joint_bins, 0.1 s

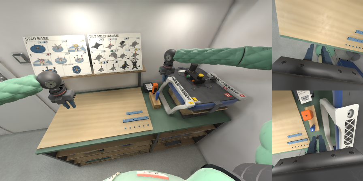R joints 103 56 -110 109 93 -78 48, 741 -307 1067, 0 0 -100, 6 -100 0, 9. L joints 83 78 -88 134 85 -87 60, 535 371 1060, 0 0 -100, 6 -100 0, 26. Torso joints 768. Base. Head -6 43. Camera 144 -7 1532, 72 -7 -69, -10 -100 0

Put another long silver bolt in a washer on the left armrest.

133 130 126 121 132 126 118 0 129 128 129 128 129 127 128 60 125 128 128 128 128 128
